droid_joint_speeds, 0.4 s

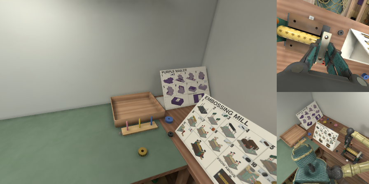R joints 125 83 74 131 116 100 -89, 460 -372 187, -13 12 -98, 64 77 0, 22. Torso joints 593. Base. Camera 126 49 597, 74 48 -47, 55 -84 0

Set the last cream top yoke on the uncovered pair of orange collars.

[-0.02, 0.01, -0.02, 0.03, -0.03, -0.03, 0.00, 0.91, 0.000, 0.000, 0.000, 0.000]
